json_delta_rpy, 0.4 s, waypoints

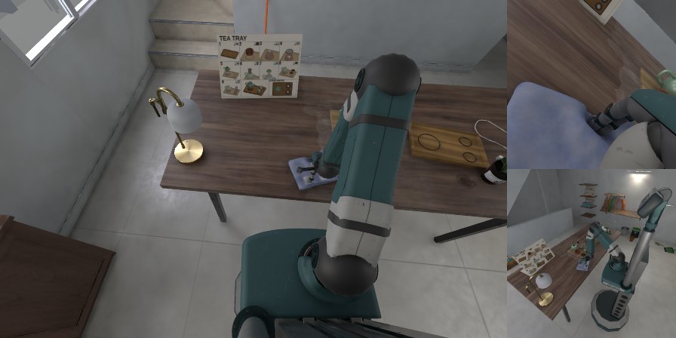R 480 -84 24, -1 0 -100, 97 -23 -1, 93, tips 16 -6 123, 20 99 126, 4 105 126. Base. Head 0 60. Camera 6 173 848, 50 0 -87, 0 -100 0

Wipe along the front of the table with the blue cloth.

{"arm": {"position": {"x": -13.6, "y": 1.3, "z": -4.0}, "rotation": {"roll": 0.5, "pitch": 1.5, "yaw": -0.4}, "grip": 0.93, "thumb": {"thumb_x": 0.1, "thumb_y": 0.0, "thumb_z": 1.2}, "index": {"index_x": 1.0, "index_y": -7.4, "index_z": 1.2}, "middle": {"middle_x": -0.4, "middle_y": -1.7, "middle_z": 0.6}}}
